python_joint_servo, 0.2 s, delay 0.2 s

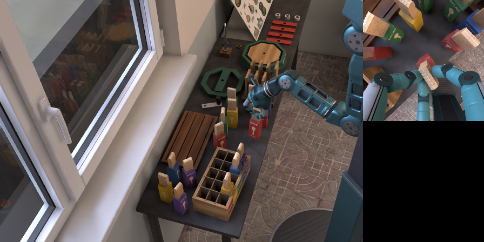R joints -25 -12 119 21 -60 139, 375 166 179, 26 5 -97, -49 -85 -17, 12, tips 0 -10 149, 20 11 152, -8 5 150. Torso joints 834. Base. Camera -703 859 1527, 64 -23 -73, -42 -90 -9
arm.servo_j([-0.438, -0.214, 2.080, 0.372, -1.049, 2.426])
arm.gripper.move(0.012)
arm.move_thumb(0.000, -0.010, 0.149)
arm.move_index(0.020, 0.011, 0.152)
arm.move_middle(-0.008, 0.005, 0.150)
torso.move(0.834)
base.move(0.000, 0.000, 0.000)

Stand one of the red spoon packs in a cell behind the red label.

arm.servo_j([-0.486, 0.004, 2.246, 0.539, -1.513, 2.340])
arm.gripper.move(0.000)
arm.move_thumb(0.000, -0.004, 0.146)
arm.move_index(0.002, 0.001, 0.143)
arm.move_middle(0.003, -0.002, 0.143)
